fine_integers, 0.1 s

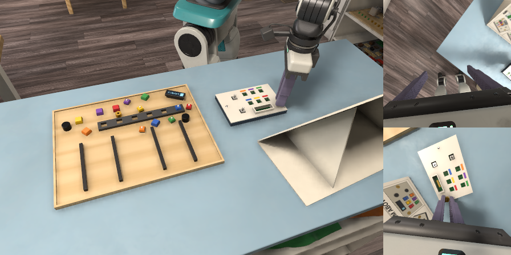R 351 -426 37, 0 0 -100, -23 97 0, 14. L 441 0 234, 0 0 -100, 0 -100 0, 128. Base. Camera 342 -1037 552, -25 60 -76, 91 41 3
35068,-42591,3690,-3590,31190,-8,1405,44090,-24,23395,31415,19,-3,12800,0,0,0

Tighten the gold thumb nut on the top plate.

35068,-42591,3695,3850,31162,-14,0,44083,-28,23385,31414,18,-3,12800,-27,6,-4
